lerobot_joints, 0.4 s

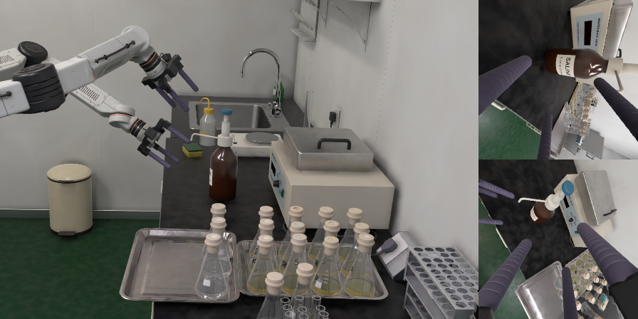R joints 106 -6 91 56 52 79 104, 784 217 1178, 63 24 -74, 63 40 67, 87. L joints 108 68 47 95 44 5 -29, 766 398 928, 82 -30 -49, 51 1 86, 116. Torso joints 735. Camera 760 -1649 1643, 10 94 -33, 99 -9 5
{"right_j1.pos": 106.1, "right_j2.pos": -5.8, "right_j3.pos": 91.4, "right_j4.pos": 55.6, "right_j5.pos": 51.6, "right_j6.pos": 79.5, "right_j7.pos": 104.4, "right_grip.pos": 75, "left_j1.pos": 108.3, "left_j2.pos": 68.5, "left_j3.pos": 47.0, "left_j4.pos": 95.4, "left_j5.pos": 43.7, "left_j6.pos": 4.8, "left_j7.pos": -29.4, "left_grip.pos": 100, "t1.pos": 734.6}

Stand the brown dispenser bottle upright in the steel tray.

{"right_j1.pos": 105.0, "right_j2.pos": -14.5, "right_j3.pos": 92.0, "right_j4.pos": 39.3, "right_j5.pos": 54.1, "right_j6.pos": 83.0, "right_j7.pos": 104.5, "right_grip.pos": 75, "left_j1.pos": 105.3, "left_j2.pos": 62.6, "left_j3.pos": 47.0, "left_j4.pos": 89.2, "left_j5.pos": 40.2, "left_j6.pos": 2.0, "left_j7.pos": -31.9, "left_grip.pos": 100, "t1.pos": 734.6}
